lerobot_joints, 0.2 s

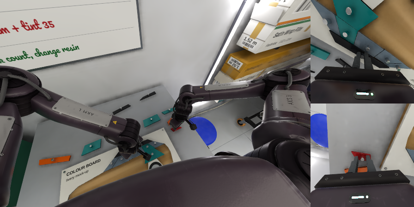R joints 85 58 -112 117 -67 -14 122, 367 -234 19, -1 0 -100, -42 91 0, 24. L joints 99 6 -126 123 -62 -22 -121, 318 46 30, 22 4 -97, -59 80 -10, 11. Torso joints 799. Base. Camera 127 -23 640, 58 -17 -79, -28 -96 0
{"right_j1.pos": 84.9, "right_j2.pos": 57.6, "right_j3.pos": -112.5, "right_j4.pos": 117.3, "right_j5.pos": -67.2, "right_j6.pos": -14.3, "right_j7.pos": 122.4, "right_grip.pos": 21, "left_j1.pos": 98.6, "left_j2.pos": 6.3, "left_j3.pos": -126.3, "left_j4.pos": 122.8, "left_j5.pos": -62.2, "left_j6.pos": -22.1, "left_j7.pos": -120.6, "left_grip.pos": 10, "t1.pos": 799.1, "forward.pos": 0.0, "left.pos": 0.0, "turn_left.pos": 0.0}

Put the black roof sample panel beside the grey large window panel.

{"right_j1.pos": 84.2, "right_j2.pos": 57.3, "right_j3.pos": -112.6, "right_j4.pos": 116.8, "right_j5.pos": -66.5, "right_j6.pos": -14.8, "right_j7.pos": 122.1, "right_grip.pos": 21, "left_j1.pos": 98.4, "left_j2.pos": 7.7, "left_j3.pos": -126.4, "left_j4.pos": 122.8, "left_j5.pos": -61.1, "left_j6.pos": -21.3, "left_j7.pos": -121.8, "left_grip.pos": 0, "t1.pos": 799.1, "forward.pos": -0.1, "left.pos": 0.1, "turn_left.pos": 0.0}
